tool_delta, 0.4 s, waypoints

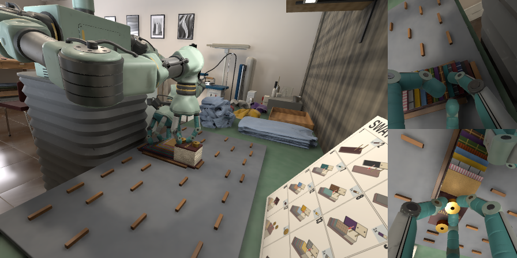R -18 237 558, 0 100 -1, 55 1 84, 18, tips 0 -17 146, 16 7 146, -13 10 146. L -133 280 619, -32 66 -68, -93 -9 36, 9, tips 0 0 146, 16 -10 109, -16 -9 108. Base. Camera 330, 3 34 94, 100 -8 0

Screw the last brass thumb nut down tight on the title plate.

R501500498500500492508t500496500i504503500m496502500 L491500506500498498505t500508505i500501500m500500500 B500500500
